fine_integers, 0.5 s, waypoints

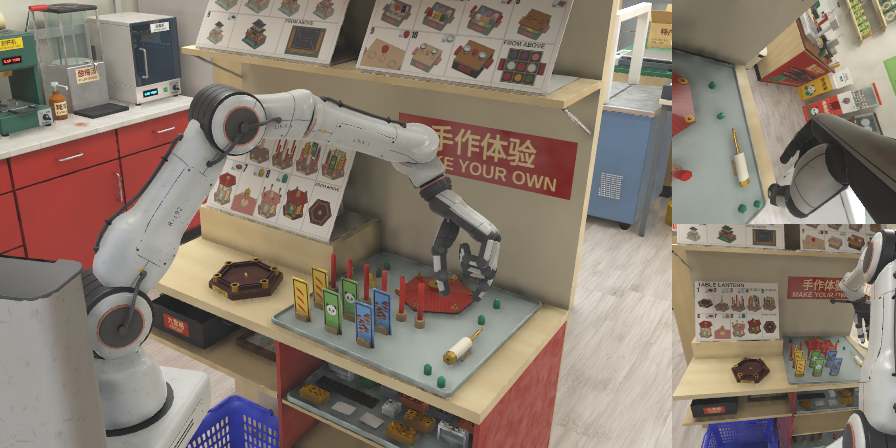R 448 -533 160, -40 6 -91, 10 -99 -11, 23, tips 21 35 176, 22 98 178, 9 62 105, -14 57 94, -31 55 85. Base. Camera -814 -572 831, 90 21 -39, 22 -97 0
44798,-53295,15998,-29816,-1852,6253,2335,2132,3508,17641,2160,9777,17831,895,6168,10528,-1374,5704,9407,-3061,5517,8494,0,0,0

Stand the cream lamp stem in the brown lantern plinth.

47277,-54736,9702,-28613,5904,7706,2373,2118,3477,17645,2107,9792,17818,886,6169,10539,-1376,5709,9415,-3038,5517,8503,-11,-7,1
